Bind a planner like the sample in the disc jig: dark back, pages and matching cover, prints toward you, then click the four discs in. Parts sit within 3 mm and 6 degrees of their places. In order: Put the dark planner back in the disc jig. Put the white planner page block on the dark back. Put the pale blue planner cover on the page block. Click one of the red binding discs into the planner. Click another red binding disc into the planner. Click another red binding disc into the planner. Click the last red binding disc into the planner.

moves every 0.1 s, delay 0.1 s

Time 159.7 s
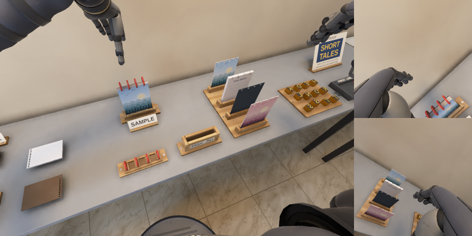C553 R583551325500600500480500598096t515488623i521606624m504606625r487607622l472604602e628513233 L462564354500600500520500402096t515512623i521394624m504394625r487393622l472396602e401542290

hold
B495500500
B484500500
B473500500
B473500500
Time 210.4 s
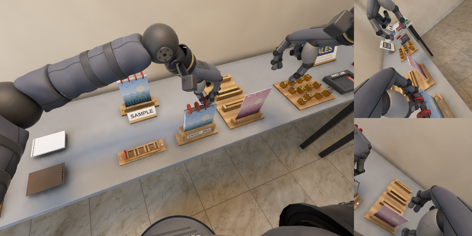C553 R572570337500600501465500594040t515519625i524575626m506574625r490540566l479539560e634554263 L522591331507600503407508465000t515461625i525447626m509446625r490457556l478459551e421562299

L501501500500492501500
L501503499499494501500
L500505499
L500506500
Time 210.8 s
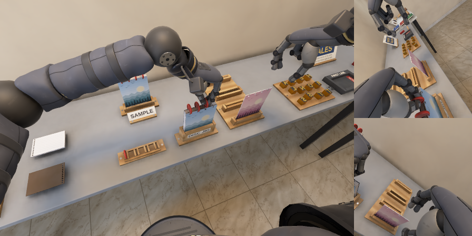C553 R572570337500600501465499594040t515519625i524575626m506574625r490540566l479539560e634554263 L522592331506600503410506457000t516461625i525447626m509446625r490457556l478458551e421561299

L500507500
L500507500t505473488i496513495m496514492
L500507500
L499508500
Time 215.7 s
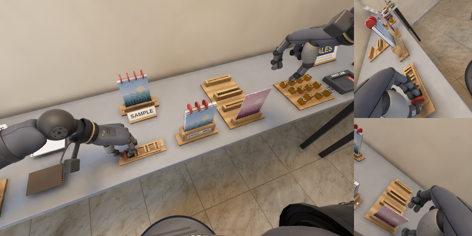C553 R572570337500600501465500594040t515519625i524575626m506574625r490540566l479539560e634554263 L457629307500600500406500465013t515467625i524440625m506439626r490460566l479460559e372576251

hold
Lt500494500i500504501m500506500
L500500500
Lt500494500i500505500m500506500
Lt500494499i500507499m500506499
Li499504498m500503498
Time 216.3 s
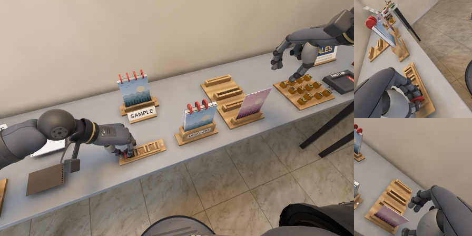C553 R572570337500600501465500594040t515519625i524575626m506574625r490540566l479539560e634554263 L457629307500600500406500465004t515462625i524443626m506444626r490460566l479460559e372576251

Lt502485494i498507497m500507496r500500498l500500498
Lt503476489i497510495m499510493r500500497
L500499500t503474488i498512495m499512493l501500497
L500493500r500500497
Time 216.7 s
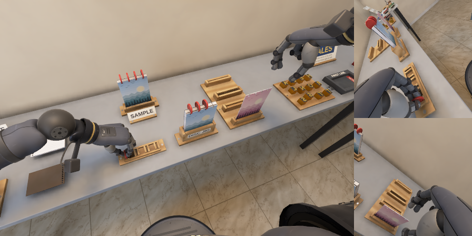C553 R572570337500600501465500594040t515519625i524575626m506574625r490540566l479539560e634554263 L457629307500600500406500465000t515460624i523445625m507446625r490460564l478460558e372576251

L501483500t503476489r500500497l501499498
L503470501l501500498e499487507
L508460503r500500497l500500498e501482514
L517456507e506486522
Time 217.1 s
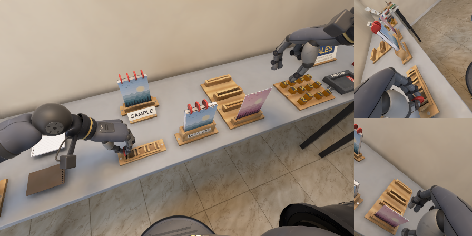C553 R572570337500600501465500594040t515519625i524575626m506574625r490540566l479539560e634553263 L458622307500600501406500465000t515460624i525446625m507446625r490460561l479460555e372573253

L525457510500500499500r500499497l500500498e513488530
L531460512
L534462513500500499500r500499498l500499498
L535463514
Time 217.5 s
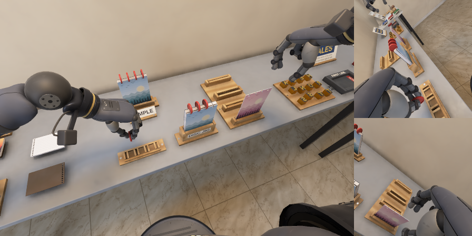C553 R572570337500600501465500594040t515519625i524575626m506574625r490540566l479539560e634553263 L468603311501600501406501465000t515460624i525446625m507446625r490459558l479460553e377567265

L535464514501500499500
L537466514501500498500t504476489r500499499l500499499
L539470515
L543478516
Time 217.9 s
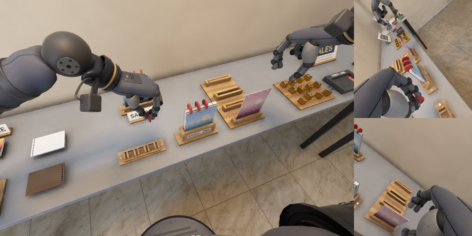C553 R572570337500600501465499594040t515519625i524575626m506574625r490540566l479539560e634553263 L483587317503600501406503465000t515460624i525446625m507446625r490459557l478459552e388561280

L546486517501500498500r499499499
L548494518e540493525
L548499518e543492523
L548500517501500499500
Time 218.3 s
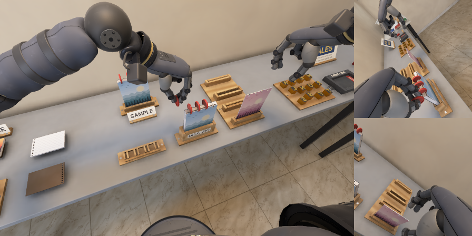C553 R572570337500600501465500594040t515519625i524575626m506574625r490540566l479539560e634553263 L503581324504600501406504465000t516460624i525446625m507446625r490458556l478458551e405557293

L546501517501499498500
L539503515
L530507512
L518515507
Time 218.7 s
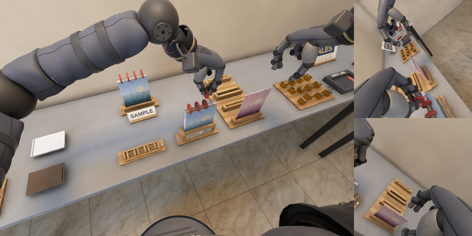C553 R572570337500600501465500594040t515519625i524575626m506574625r490540566l479539560e634553263 L523581332506600502407506465000t516460624i525446625m507446625r490458556l478458551e423555300

L508522503
L502520501
L500513500
L499507500
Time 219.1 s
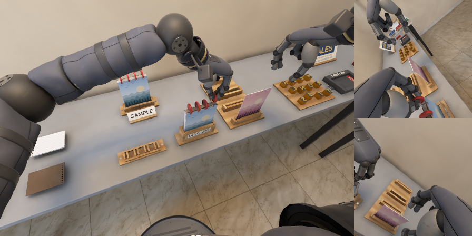C553 R572570337500600501465500594040t515519625i524575626m506574625r490540566l479539560e634553263 L528590334506600502407506465000t516460624i525446625m507446625r490458556l478458551e428560301

hold
hold
hold
L500500500500500501500
L500501501
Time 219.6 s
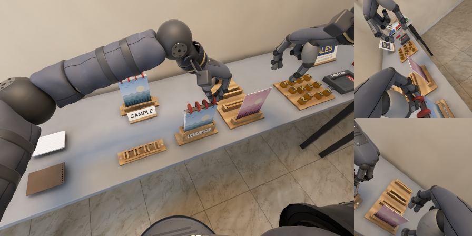C553 R572570337500600501465499594040t515519625i524575626m506574625r490540566l479539560e634553263 L528591334506600502407506465000t516460624i525446625m507446625r490458556l478458551e428560301

L501503501
L500504500
L499506500
L499507500
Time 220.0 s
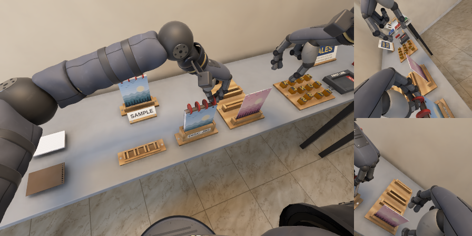C553 R572570337500600501465499594040t515519625i524575626m506574625r490540566l479539560e634553263 L528592334505600502407506465000t516460624i525446625m507446625r490458556l478458551e428561301

L500507500
L500507500e499499500
L500509499e499500500
L500511500e499505499
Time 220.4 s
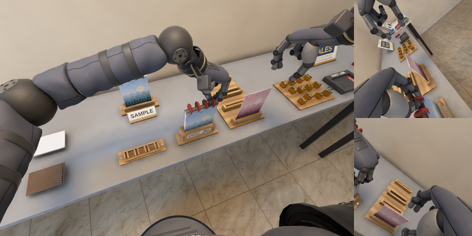C553 R572570337500600501465499594040t515519625i524575626m506574625r490540566l479539560e634553263 L528594334506600503407506465000t516460624i525446625m507446625r490458556l478458551e428561301

L499512501
hold
L500508500
L500505500
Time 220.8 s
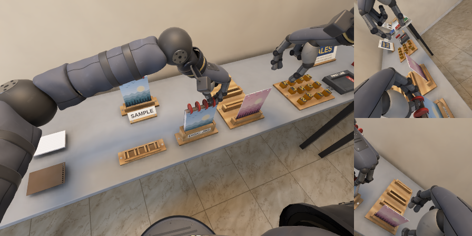C553 R572570338500600501465499594040t515519625i524575626m506574625r490540566l479539560e635554264 L528594334506600503407507465000t516460624i525446625m507446625r490458556l478458551e428562301

L500501500
L499498500
L500497500
L500496500
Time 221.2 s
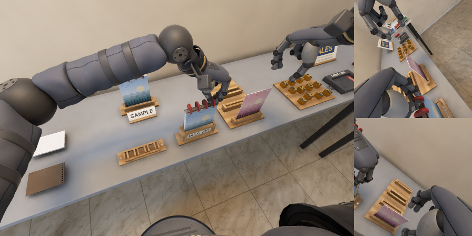C553 R572570337500600501465500594040t515519625i524575626m506574625r490540566l479539560e634553263 L528593334505600502407505465000t516460624i525446625m507446625r490458556l478458551e428561301

L500496500
hold
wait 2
L500501500t501487495i498506498m499506497
L500503500t499500500i500501500m500501500
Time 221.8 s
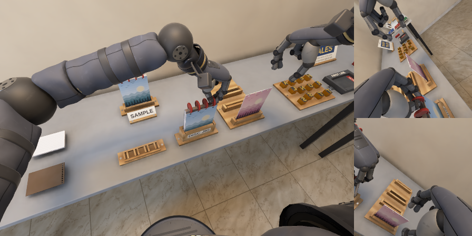C553 R572570337500600501465500594040t515519625i524575626m506574625r490540566l479539560e634553263 L528593334505600502407506465000t516460624i525446625m507446625r490458556l478458551e428560301

Lt500502500i500499500m500499500
L501501500t500502500i500497500m500497500
L501499500499499502500t500503499i500496499m500496499
L502497500499499503500t500507500i500492500m500492500r500501502l500501501
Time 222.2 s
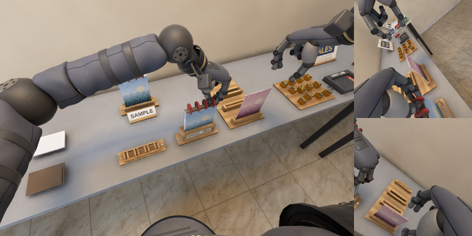C553 R572570337500600501465499594040t515519625i524575626m506574625r490540566l479539560e634553263 L528593334505600502407506465004t515463624i525445625m508444625r490458556l478458551e428561301

L502489501499500503500t500517500i500485500m500485500r501503503l500500503
L502480500t500522501i500480501m499480501r500502506l500501503
L497473496t500521500i499479500m499480500r500501504l501502506
L490470491r500500503
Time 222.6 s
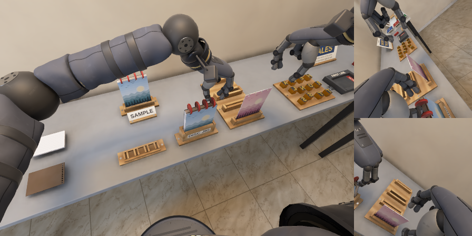C553 R572570337500600501465500594040t515519625i524575626m506574625r490540566l479539560e634553263 L529589334501600501407502464033t515478624i525430625m507429625r490460559l478459553e431557301

L477476483r500500502l500500503
L466485475r500500502l500500502e462492491
L459490470r500500502
L457491468r500500502
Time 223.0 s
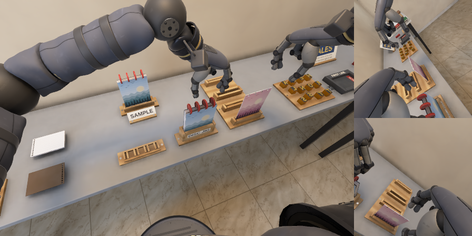C553 R572570337500600501465500594040t515519625i524575626m506574625r490540566l479539560e634553263 L520579327502600501407502464060t515491624i524416625m507416625r490460563l478460558e422552300

L458492468r500500502l501500501
L461493470
L470494478
L480496485
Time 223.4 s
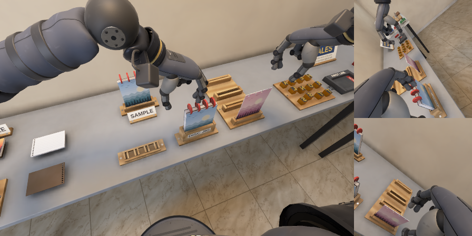C553 R572570337500600501465499594040t515519625i524575626m506574625r490540566l479539560e634554263 L502575314502600502407502464060t515491624i524416625m507416625r490460565l479461559e404552292

L491498493
L498500498
hold
hold
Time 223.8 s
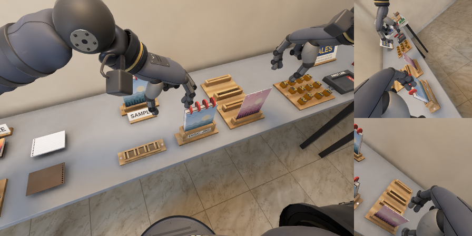C553 R572570337500600501465499594040t515519625i524575626m506574625r490540566l479539560e634553263 L497574310502600501407502464060t515491624i524416625m507416625r490460565l479461560e399552289

hold
hold
hold
hold
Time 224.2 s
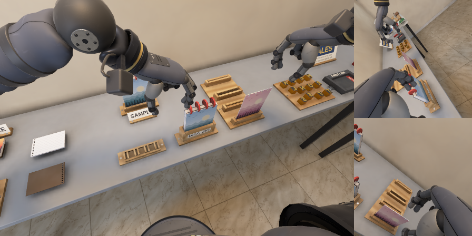C553 R572570337500600501465499594040t515519625i524575626m506574625r490540566l479539560e634553263 L497574310501600501407502464060t515491624i524416625m507416625r490460565l479461560e399552289

hold
hold
hold
hold
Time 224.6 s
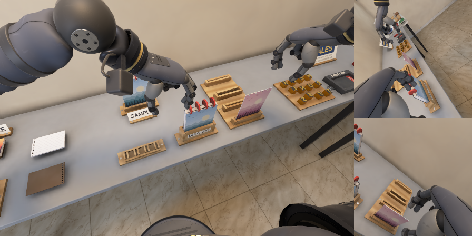C553 R572570337500600501465500594040t515519625i524575626m506574625r490540566l479539560e634553263 L497574310501600501407502464060t515491624i524416625m507416625r490460565l479461560e399552289

done
